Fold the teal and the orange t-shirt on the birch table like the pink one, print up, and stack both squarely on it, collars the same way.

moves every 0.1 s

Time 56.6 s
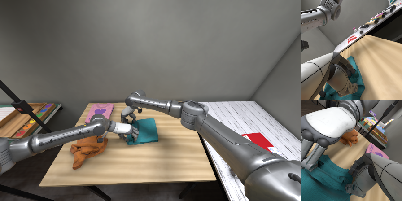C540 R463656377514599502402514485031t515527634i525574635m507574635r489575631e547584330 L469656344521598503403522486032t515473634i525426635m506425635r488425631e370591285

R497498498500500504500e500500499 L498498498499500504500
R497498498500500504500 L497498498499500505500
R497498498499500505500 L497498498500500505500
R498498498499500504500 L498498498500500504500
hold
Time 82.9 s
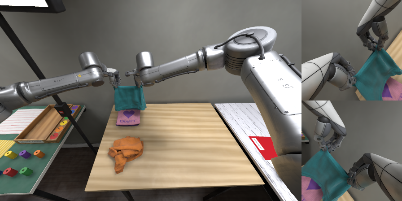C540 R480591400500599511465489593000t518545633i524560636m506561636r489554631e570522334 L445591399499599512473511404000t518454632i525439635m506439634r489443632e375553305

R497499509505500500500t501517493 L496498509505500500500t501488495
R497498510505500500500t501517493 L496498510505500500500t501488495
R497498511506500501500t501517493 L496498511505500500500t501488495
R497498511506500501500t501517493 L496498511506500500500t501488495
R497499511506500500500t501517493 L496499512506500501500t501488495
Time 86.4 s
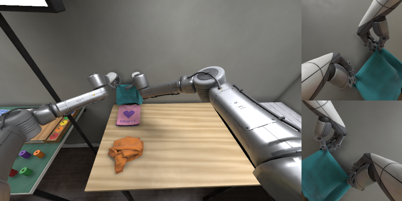C540 R472608429498588547465456583000t518545633i524561636m506561636r489554631e555551338 L437608428498588547472544415000t518454632i525439635m506439634r489443632e383577307

Rt501517493 Lt501488495
Rt501517493 Lt501488495
Rt501517493 Lt501488495
Rt501517493 Lt501488495
R501500498t501517493 L500500498t501488495
R500504498t501517493e493503500 L499503498t501488495
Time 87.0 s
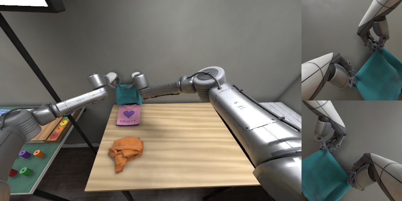C540 R472608429498588547466456583000t518545633i524561636m506561636r489554631e555551338 L436608427498588547472544415000t518454632i525439635m506439634r489443632e383577307

R500507497t501517493 L499507497t501488495
R501508495t501517493 L500509495t501488495
R502511485t501517493 L501511485t501488495
R502514470t501517493 L502513470t501488495
R503517458t501517493e514510500 L502517458501500500500t501488495
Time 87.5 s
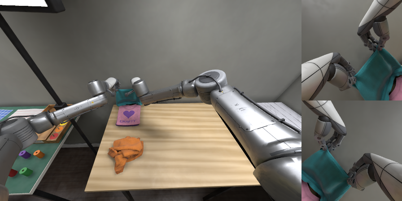C540 R472614422498588547466455583000t518545633i524561636m506561636r489554631e558554337 L436614421498588547472544415000t518454632i525439635m506439634r489443632e380582302

R502521453502500500500t501517493e512511499 L502521452502500500500t501488495
R503527452502500500500t501517493 L502527452502500500500t501488495
R502532454502500500500t501517493 L503532455502500500500t501488495
R503534457502500500500t501517493e504527496 L502535457502500500500t501488495e493529467
R502535459502500500500t501517493e501527495 L502535459502500500500t501488495
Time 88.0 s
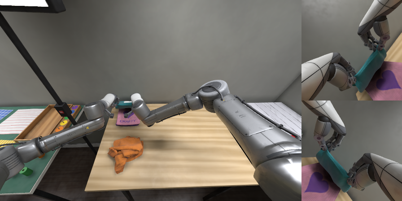C540 R473631396498586551466451580000t518545633i524561636m506561636r489554631e564564337 L437631394498586551473549417000t518454632i525439635m506439634r489443632e373598283

R502534462t501517493e497527495 L502534462t501488495
R502532466502500500500t501517493e497526494 L502532466502500500500t501488495
R502528472502500500500t501517493 L502528472t501488495
R502523477502500500500t501517493 L502524477502500501500t501488495
R502518482502500500500t501517493 L502519482502500501500t501488495
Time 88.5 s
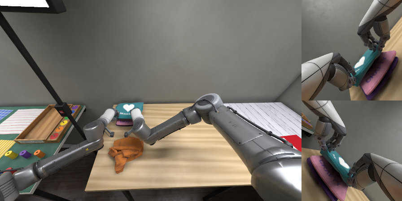C540 R473647381497584554466448578000t518545633i524561636m506561636r489554631e564578334 L438647379497584554473551419000t518454632i525439635m506439634r489443632e374611267

R502514486502500500500t501517493 L501514486502500500500t501488495
R501509490502500500500t501517493 L501509489503500500500t501488495
R501505492502500500500t501517493e495505499 L500505492t501488495
R501502495t501517493 L500503495502500500500t501488495
R501500498501500500500t501517493 Lt501488495
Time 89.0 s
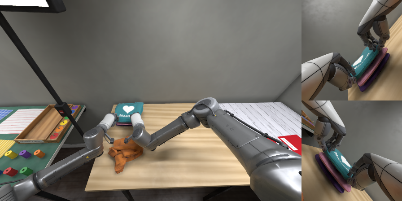C540 R473650377497582557466446577000t518545633i524561636m506561636r489554631e563582332 L438650375497582558473555421000t518454632i525439635m506439634r489443632e376617259

Rt501517493 L501499499500500500500t501488495
Rt501517493 Lt501488495
Rt501517493 Lt501488495
Rt501517493 Lt501488495
Rt501517493 Lt501488495
Rt501517493 Lt501488495
Rt501517493 Lt501488495
R501499498t501517493 Lt501488495
R501499497t501517493 L501499497t501488495
R502500496501500500500t501517493 L501499495501500500500t501488495
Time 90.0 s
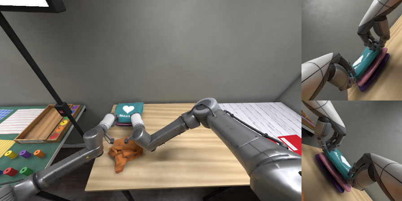C540 R474650376497582557466445576000t518545633i524561636m506561636r489554631e563582332 L438650375498582557473555421000t518454632i525439635m506439634r489443632e376617259

R502500495t501517493 L501500495t501488495
R502500494501500500500t501517493 L501500494501500500500t501488495
R503501494t501517493 L501500494t501488495
R503501494t501517493 L501501494t501488495
R502501494t501517493 L501501494t501488495
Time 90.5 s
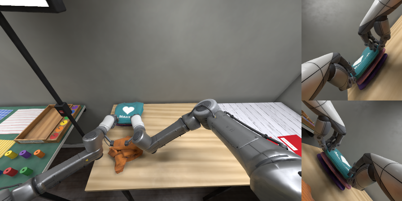C540 R474651374497581559466444576000t518545633i524561636m506561636r489554631e563584332 L438651373498581558473556422000t518454632i525439635m506439634r489443632e377619256

R502501494t501517493 L500501494t501488495
R502501495t501517493 L500502495t501488495
R502501496t501517493 L501501496t501488495
R502502496t501517493 L501501496t501488495
Rt501517493 Lt501488495
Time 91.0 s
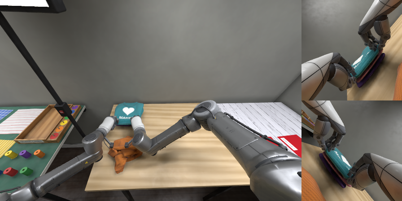C540 R475652372497581559466444576000t518545633i524561636m506561636r489554631e563585331 L438652371498581559473556422000t518454632i525439635m506439634r489443632e377620254

Rt501517493 Lt501488495
Rt501516493 Lt501488495
Rt501516493 Lt501488495
Rt501516493 Lt501488495
Rt501516493 Lt501488495
Rt501516493 Lt501488495
Rt501516493 Lt501488495
Rt501513495i499489496m500494497r499501500 Lt500491496i498509497m500503499r500499500
Rt500505498i500494498m501497498r499504500 Lt499499500i499504499m501501500r500496500
Rt499494501i500502499m501502499r500508500 Lt498509502i500496500m501495501r500492500
R502500498i500501500m500500499r500506500 Lt499508502i500498500m500498501r500495500
R501499498499500500500t499492501i500504500m500503500r500506500 L501499499t498510502i500495501m500495501r500494500
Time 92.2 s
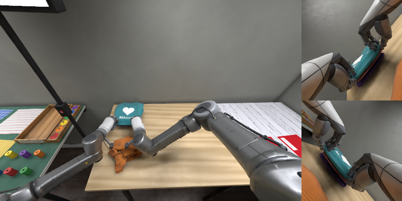C540 R475652372497581559466444576004t517542634i525562635m507563635r489560631e563585331 L438652370498581558473556422006t517459633i525437635m507436635r489437632e377620254

Rt499496501i500502500m500501500r500503500 L501498498499500500500t499504501i500497501m500498501r500498500
R501498499499500500500t499496500i500505500m500505500r500505500 Lt499504500i500495500m500495500r500496500
R501498498499500500500t500499500i500501500m500503500r500502500 L501498498499500500500t500499500i500499500m500499500r500500499
R501498498499500500500t500497500i500503500m500505500r500504500 L501498498498500501500t500502500i500498500m500498500r500497500
R501498498498500500500t499494500i500505500m500506500r500506500e499495502 L501498498t499505500i500496500m500496500r500494500
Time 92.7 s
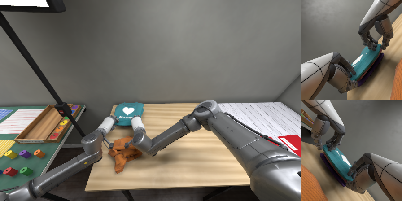C540 R475652371498582557466446577016t516535634i525566635m507568635r488566631e564585331 L438652370497582557472554420017t516465635i525432636m507432636r488433631e375618255

R501497497498500500500t499494500i500507500r500507500 L501497497498500500500t499506500i500495500m500495500
R501496495498500500500 L500496495498500500500r500496500
R502495493497500500500i500502500 L499495493497500500500
R503494491496500500500t500499500 L499494491496500500500
R504492490495500500500 L499492490495500500500
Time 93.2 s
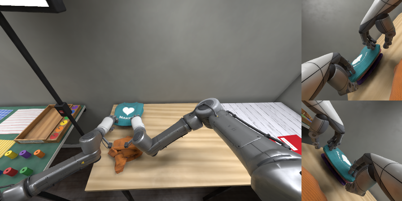C540 R475650369498585553466450579028t515529634i525573635m507573635r488573631e565582332 L438650367498585553473550418028t515471635i525428636m507427636r488427631e372614256

R505491490495500500500 L499490490495500500500e487482506
R505491490495500500500 L497489491495500500500
R505490491495500500500 L497490491494500500500
R506489493494500500500 L497490492494500500500
R506488494494500500500e507486504 L496489493494501500500
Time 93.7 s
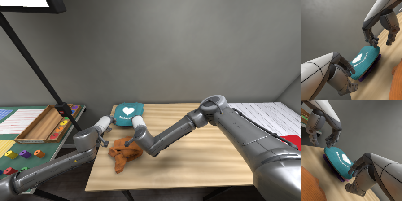C540 R478645363498590543465459584028t515529634i525573635m507573635r488573631e570579333 L436645362498590543473541413028t515471635i525427636m507427636r488427631e366605258

R507488494494500499500 L495488493493501500500
R507487494493499499500 L495486494493500500500
R508486495493499500500 L494485495493501500500
R509485495493499499500 L493484495493501500500
R510484495492499499500 L493483495492502500500
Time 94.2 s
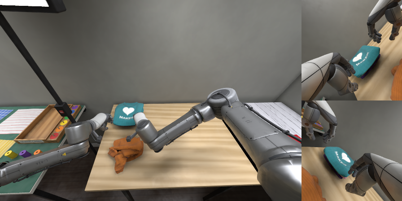C540 R482639360499595531464470588028t515529634i525573635m507573635r488573631e575570335 L432638358499595531472530409028t515471635i525427636m507427636r488427631e359592262

R510482496491498499500e513477502 L492483495491502501500
R512482497491498499500e514476501 L491482496491502501500
R512481498491498500500e515475500 L490480496491502500500
R512481498491498500500 L490480497491502500500
R512480498491498499500 L490480498491502500500
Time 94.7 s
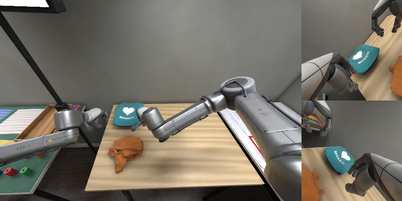C540 R488629358499599515460486591028t515529634i525573635m507573635r488573631e584557335 L427629356499599515468514406028t515471635i525427636m507427636r488427631e353573265

R509485498493499499500 L492485498493501500500
R504493498 L497492498
hold
R501499500
hold
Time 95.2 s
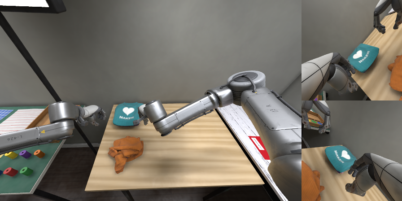C540 R490626358500600508459492591028t515529634i525573635m507573635r488573631e587553335 L425626355500600509467508406028t515471635i525427636m507427636r488427631e352566266

hold
L502499499
R502499499 L502499499
hold
hold
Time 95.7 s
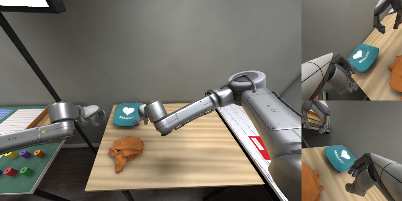C540 R490626358500600509459492591028t515529634i525573635m507573635r488573631e587553335 L425626355500600509467508406028t515471635i525427636m507427636r488427631e352566266

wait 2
L500499500 B499499500
L498499501 B499498500
R502499499 L498498501 B498496500
L497498501 B497495500
L496499502 B496494500
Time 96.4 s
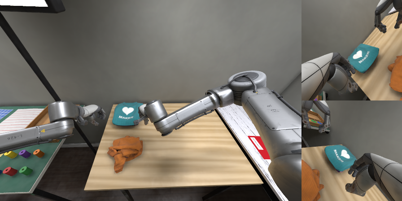C540 R490626358500600509459492591028t515529634i525573635m507573635r488573631e588553334 L424626356500600509467508406028t515471635i525427636m507427636r488427631e353565265

L494499502 B496494500
L493499503 B496493500
L492499504 B496492500
L492499505 B495490501
L491499505 B494490501
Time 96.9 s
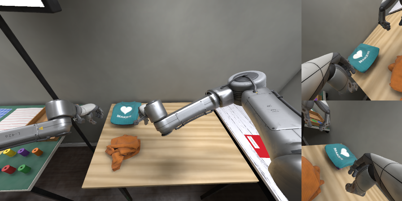C540 R490626358500600509459492591028t515529634i525573635m507573635r488573631e587553334 L419626359500600509467508406028t515471635i525427636m507427636r488427631e352564265

L491498504 B493489500
L489498504 B493488500
L488499505 B493488500
L489500507 B493488500
L488500507 B492487500
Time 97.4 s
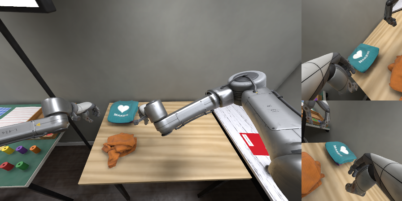C540 R490626358500600509459492591028t515529634i525573635m507573635r488573631e587553335 L412626362500600509467508406028t515471635i525427636m507427636r488427631e351561264

L488499506 B492486500
L487498506 B492486500
L487497507e500493502 B492486500
L486498508e501492505 B491485501
L487499507e501496504 B491485501
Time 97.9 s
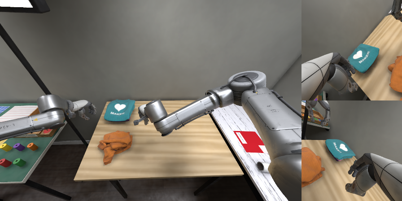C540 R490626358500600509459492591028t515529634i525573635m507573635r488573631e588553334 L406626366500600509467508406028t515471635i525427636m507427636r488427631e352558264

L487499506 B492486500
L487498506 B492486500
L487499507 B492486500
L488499507 B492486500
L488499507 B492486500
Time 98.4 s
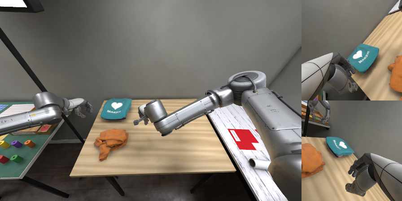C540 R490626358500600509459492591028t515529634i525573635m507573635r488573631e587553334 L397626370500600509467508406028t515471635i525427636m507427636r488427631e351556265

L488499506500501501500 B492487500
L488498505 B492487500
L488498506 B493488500
L490498506 B494489501
L491499505 B494489501
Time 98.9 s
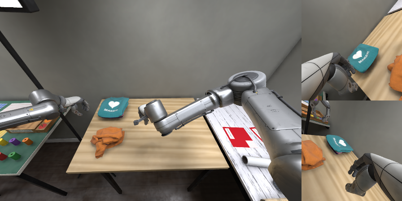C540 R490626358500600509459492591028t515529634i525573635m507573635r488573631e587553335 L390626374499600509466508406028t515471635i525427636m507427636r488427631e351554267

L491500504 B494490500
L492498504 B494491500
L493498503 B495492500
L494499503 B496492500
L495499503 B496493500
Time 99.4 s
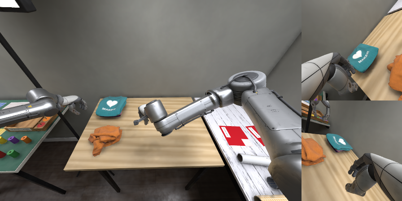C540 R490626358500600509459492591028t515529634i525573635m507573635r488573631e587553335 L386626377499600509466508406028t515471635i525427636m507427636r488427631e352554268

L496499502 B497495500
L497498501 B498496500
L497498501 B498497500
L499499500 B498498500
hold
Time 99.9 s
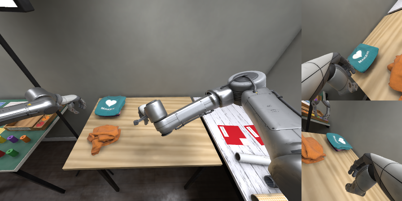C540 R490626358500600509459492591028t515529634i525573635m507573635r488573631e587553334 L383626378499600508466508406028t515471635i525427636m507427636r488427631e352554268

hold
hold
R500500498
R494501491502499502500
R488502484504497503500t500499500i500501500
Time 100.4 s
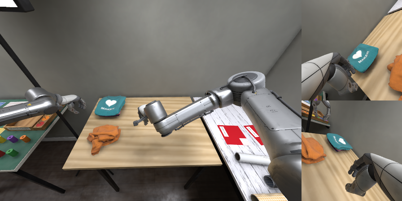C540 R490626357500600509459492591028t515529634i525573635m507573635r488573631e587554334 L383626378499600508466508406028t515471635i525427636m507427636r488427631e352554268

R485504481506497504500
R484505480506497504500m500501500r500501500
R482506480506496504500e485519501
R480507479506496504500t500499500e483520501
R479508478507496505500e482523500
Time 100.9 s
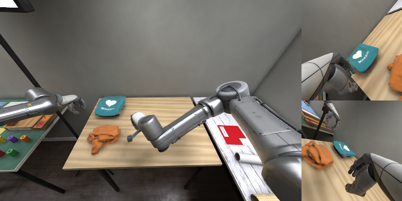C540 R479629347491597520454478586030t515528634i525574635m507574635r488574631e579564335 L383626378499600508466508406028t515471635i525427636m507427636r488427631e352554268

R478509477508495506500t500499500i500501500m500501500r500501500e481526498
R476509478509495506500e480528497
R475510480509495506500t500499500i500501500m500501500r500501500e478527496
R474512482509494507500e478525495
R473512485510494507500t500499500i500501500m500501500r500501500e479524494
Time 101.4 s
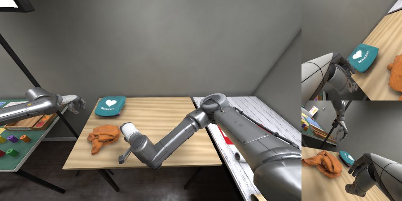C540 R464635336477591535450459576032t515527634i525575635m507575635r488576631e568579333 L383626378499600508466508406028t515471635i525427636m507427636r488427631e352554268

R473513489509494507500e479523493
R474513493508495507500e481520493
R475512496507496506500e481516494
R476512498505496504500
R478512498504497503500
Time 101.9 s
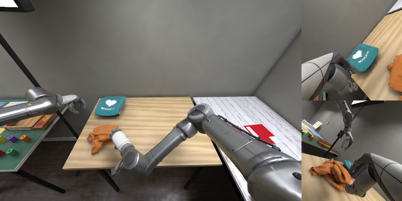C540 R449641333465582545449443564033t515526634i525576635m507576635r488576631e557589330 L383626378499600508466508406028t515471635i525427636m507427636r488427631e352554268

R480511499504498504500
R482510500504498504500e485508495
R484510500503497503500
R486509500503497502500
R488508501503498502500
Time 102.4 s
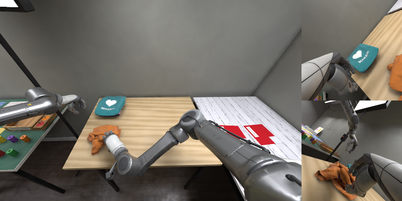C540 R439648334458577548449436558033t515526634i525576635m507576635r488576631e549595326 L383626378499600508466508406028t515471635i525427636m507427636r488427631e352554268

R488507501502499503500
R490506501502499502500
R494504500
R499501499501499501500
R501499499
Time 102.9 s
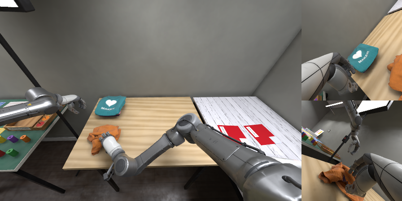C540 R434651334455574550450433555033t515526634i525576635m507576635r488576631e546598324 L384626378499600508466508406028t515471635i525427636m507427636r488427631e352554268

hold
hold
R499499502e496497501
R497499504e494496501
R495500506e493497500
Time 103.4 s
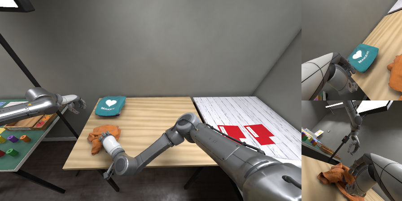C540 R433651335455574550450433555033t515526634i525576635m507576635r488576631e545597324 L383626378499600508466508406028t515471635i525427636m507427636r488427631e352554268

R493500507
R492499508
R492499508
R493500508
R494500507
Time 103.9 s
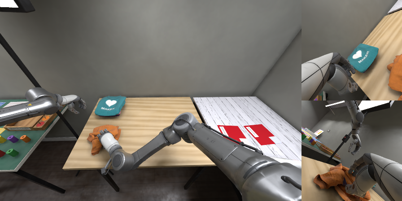C540 R428652340455574550450433555033t515526634i525576635m507576635r488576631e542596324 L384626378499600508466508406028t515471635i525427636m507427636r488427631e352554268

R494499506
R495499505
hold
hold
Rt500502500i500498500m500498500r500498500
Rt500505499r500495500
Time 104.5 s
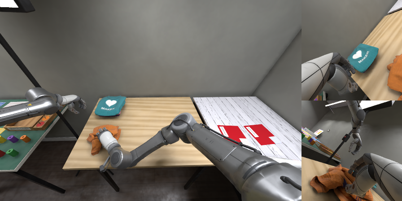C540 R426652342455574550450433555033t515526634i525575635m507575635r488576631e540596323 L384626378499600508466508406028t515471635i525427636m507427636r488427631e352554268

Rt501515497i499492499m500496499r500494500
Rt502522494i499488497m500494498r500495500
Rt502520494i499488497m500494498r500497500
R501500500t500513496i499492498m500494499r500497500
Rt499508497i499494498m500495499r500496500
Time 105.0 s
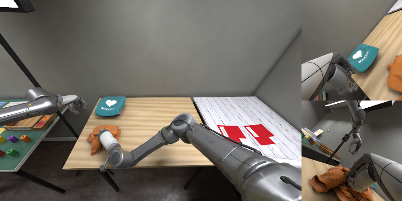C540 R426652343455574550450433555002t518547630i524563633m507567633r488568632e540596323 L384626378499600508466508406028t515471635i525427636m507427636r488427631e352554268

Rt499508497m499495499r500496500
Rt500510496i499492497m499496499r500496500
Rt500512495i499490497m500495499
R501499499t500513495
R501500499t500514495i499489497m500495499r500498500
Rt501515494i499488496m500495499r500498500
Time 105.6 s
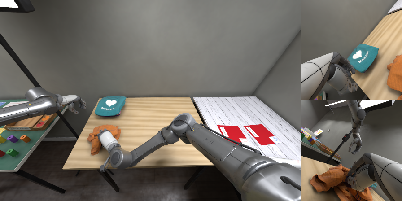C540 R426652343455574550450433555000t519548631i524564634m506563634r488563632e540597323 L384626378499600508466508406028t515471635i525427636m507427636r488427631e352554268

Rt501515493i499486495m500494498r500497500
Rt501516493m500493498r500497500
Rt501516493i498486495
R501500499t501516493i497486495
Rt501517492m499494497r500499500
Rt501517492i497485494
Rt501518492m499494497r500499500
Rt501518492
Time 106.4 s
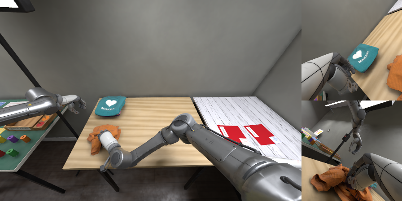C540 R426653343455574550450433555000t519549631i524563635m506560634r488558632e540597323 L384626378499600508466508406028t515471635i525427636m507427636r488427631e352554268

Rt501517492m500495498
Rt501518492
Rt501518492m500495498
Rt501518492
Rt501518492i498484494m500494498r500499500
Rt501518491
Rt501518491i498483494
R501497499t501518491
R503492498499500499500t501519491r500499500e499493504
R504486497t502519491m500494498e502489507
R505483497499500499500t502519491e504489507
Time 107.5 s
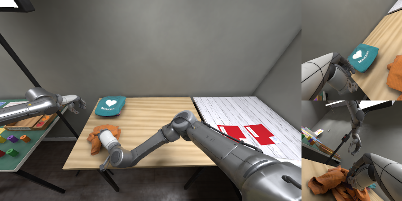C540 R427649342455575549449434555000t518548632i525562635m506560635r488557632e541594325 L384626378499600508466508406028t515471635i525427636m507427636r488427631e352554268

R506481497498500499500t502520491i497483493m500494497e505488508
R508478498498501498500t502520491r500499500e507485509
R509476498498501498500t502520491m500493497e508484509
R510474498498500498500t502520490e509482509
R511473499498500498500t502520490e511480510
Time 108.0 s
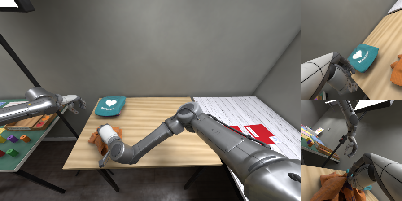C540 R431638341458578546448438558000t518549632i525562636m506560635r488556632e545586330 L384626378499600508466508406028t515471635i525427636m507427636r488427631e352554268

R512471500t502520490e511479510
R513471501499500499500t502520490e512480509
R514472502499500499500t502520490e513480508
R514474502499500499500t502520490e513480507
R513475503499500499500t502520490e512481506
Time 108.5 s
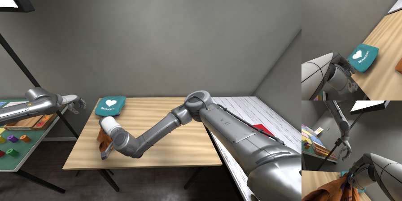C540 R438623342460580544446441559000t518549632i525562635m506560635r488556632e552575334 L383626378499600508466508406028t515471635i525427636m507427636r488427631e352554268

R513477504t502520490e513481506
R513481504499500499500t502520490
R511482503t502520490
R510484503t502520490
R510486503t502520490
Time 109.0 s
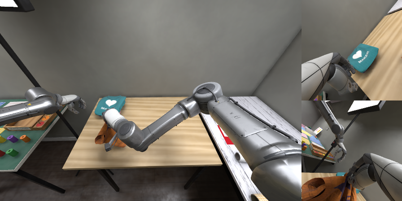C540 R444613345461581543445442560000t518549632i525562635m506560635r488556632e559566337 L383626378499600508466508406028t515471635i525427636m507427636r488427631e352554268

R506491501t502520490
Rt502520490
Rt502520490
Rt502520490
Rt502520490
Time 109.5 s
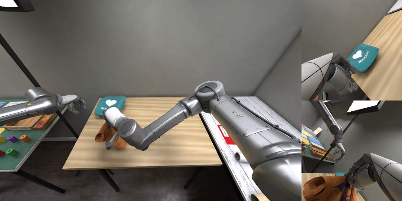C540 R445611345461581543445442560000t518549632i525562635m506560635r488556632e560565337 L383626378499600508466508406028t515471635i525427636m507427636r488427631e352554268

R501499499499500500500t502520490
Rt502520490
Rt502520490
Rt502520490
Rt502520490
Rt502520490
Rt502520490
Rt502520490
Rt502520490
Rt502520490
Rt502520490
Rt502520490
Rt502520490
Rt502520490
Rt502520490
Rt502520490
Rt502520490
Rt502520490
Rt502520490
R504494500t502520490e501492501
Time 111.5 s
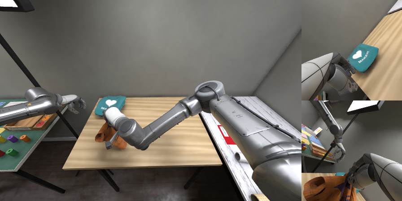C540 R445611345461582542445443561000t518549632i525562635m506560635r488556632e560564337 L383626378499600508466508406028t515471635i525427636m507427636r488427631e352554268

R508486503t502520490
R511482505t502520490
R513480506t502520490
R514479505t502520490e514482501
R515478506t502520490e515481500
